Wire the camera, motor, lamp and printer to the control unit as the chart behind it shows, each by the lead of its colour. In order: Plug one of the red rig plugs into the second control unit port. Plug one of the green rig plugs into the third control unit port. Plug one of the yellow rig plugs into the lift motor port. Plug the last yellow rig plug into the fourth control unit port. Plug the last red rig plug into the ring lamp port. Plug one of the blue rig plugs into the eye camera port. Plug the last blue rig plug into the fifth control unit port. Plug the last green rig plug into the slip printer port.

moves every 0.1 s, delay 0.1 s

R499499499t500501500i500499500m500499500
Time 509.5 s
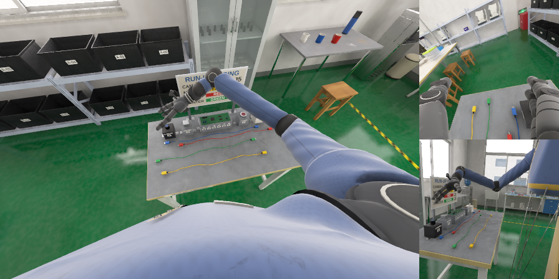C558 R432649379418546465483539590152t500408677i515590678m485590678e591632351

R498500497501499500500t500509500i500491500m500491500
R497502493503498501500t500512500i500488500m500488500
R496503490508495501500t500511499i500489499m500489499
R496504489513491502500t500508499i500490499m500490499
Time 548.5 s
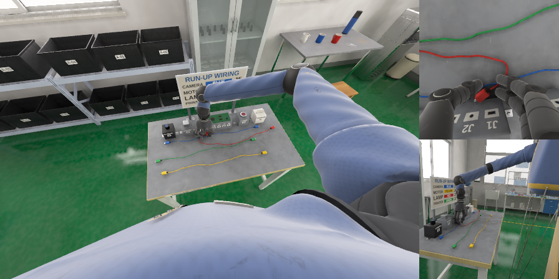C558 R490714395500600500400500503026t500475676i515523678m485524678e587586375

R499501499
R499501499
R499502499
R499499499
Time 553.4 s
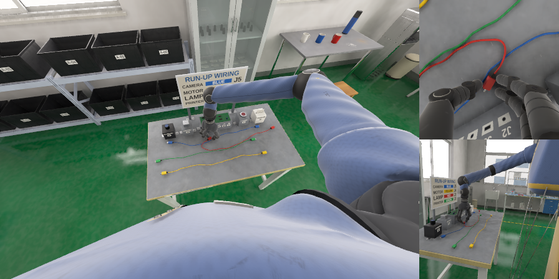C558 R499714392500600500410500543026t500475676i515524678m485524678e597590371

Rt500504500m500496500
Rt500504500i500496500m500496500
Rt500504500i500496500m500496500
Rt500504500i500496500m500496500
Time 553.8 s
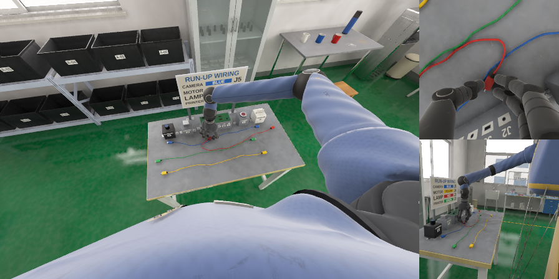C558 R499714392500600500410500543017t500480676i515519678m485519678e597590371

Rt500499500i500501500m500496500
Rm500496500
Rm500496500
Rm500496500
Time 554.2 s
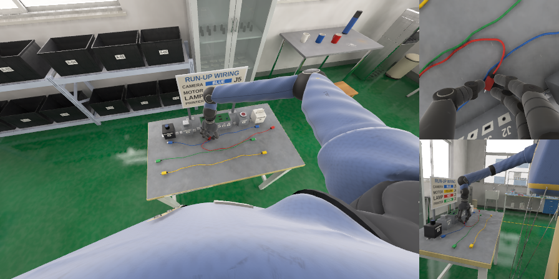C558 R499714392500600500410500543014t500480676i515519678m485514678e597590371

Rm500495500
Rm500495500
Rt500502499i500499499m500499499
Rt500505498i500496499m500498498
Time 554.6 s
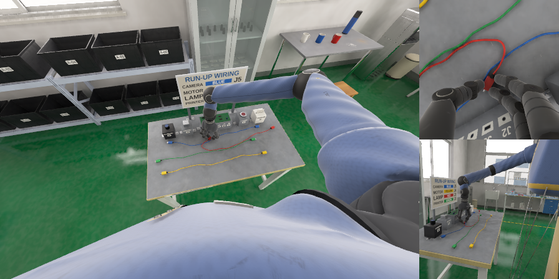C558 R499714392500600500410500543013t500479676i515520678m485510678e597590371

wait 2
Rt500502500
hold
R498499500500499500500t500502500
R497500501500497500500m500498500
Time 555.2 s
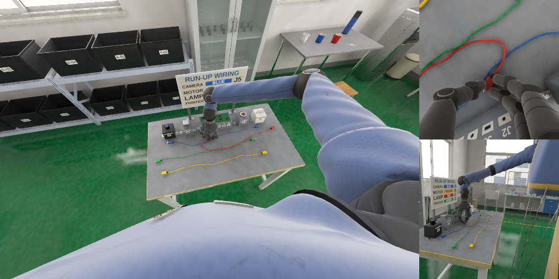C558 R499714392500600500409500543008t500482675i515516677m485510677e597590371

R497500502501494500500
R497499502501491500500i500499500e495495503
R497500501500488500500
R496500501500486500500t500503500
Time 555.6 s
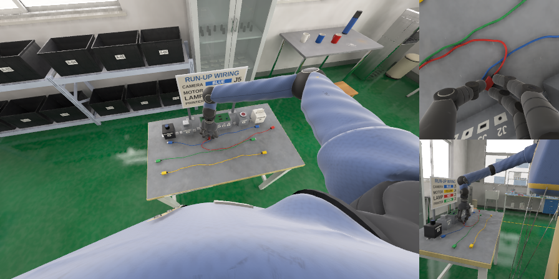C558 R498714393500600500406500534008t500482676i515516677m485509677e595588372

R496500501500484500500
R496500502500482500500t500503499
R496500502500481500500i500499500
R496500502500483500500
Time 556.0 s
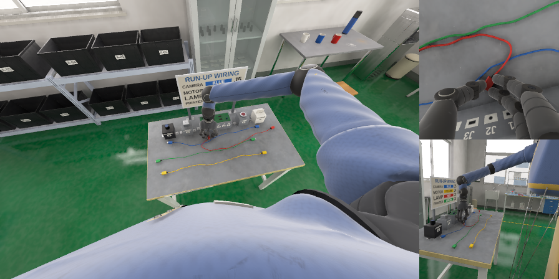C558 R497714394500600500401500514007t500483676i515516677m485509677e593586373

R496500502500485500500t500503499i500498500m500497499
R496500502500487500500e495495503
R497500501500490500500e497496502
R497500501500493500500
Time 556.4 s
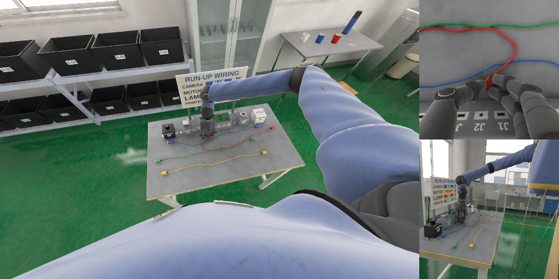C558 R496714395500600500401500487007t500483676i515515677m485509677e591584374

R496500501500495500500
Ri500500499m500499500
Rt500498500i500503500m500506500
Rt500494501i500507501m500513501
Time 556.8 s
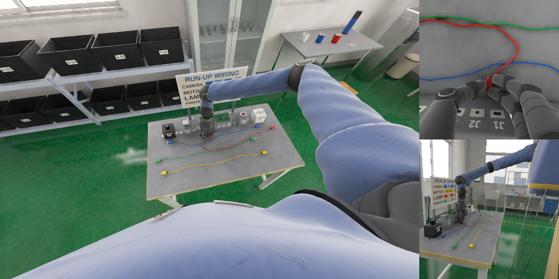C558 R495714396501600500402500479007t500483676i515515677m485508677e590583375

Rt500492501i500508501m500514501
Rt500492501m500510501
Rt500496500
Rt500499500
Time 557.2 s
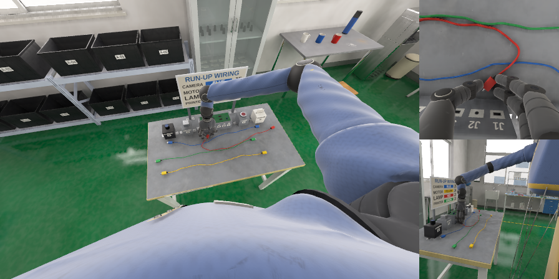C558 R495714396500600500402500479024t500476677i515522678m485522678e590583375

hold
R499496499
R499491498500499500500
R500489495500498500500
